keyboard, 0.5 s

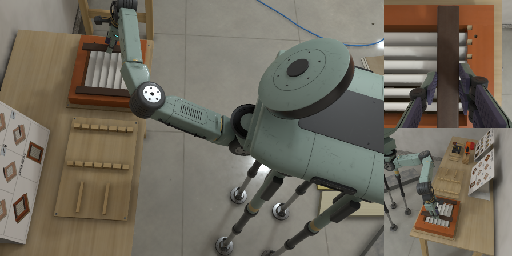R -224 1345 1020, -30 95 1, 5 1 100, 31. Base. Camera 1451, 6 89 45, 100 -7 0

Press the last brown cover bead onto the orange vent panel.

> d2 f20 w47 x13
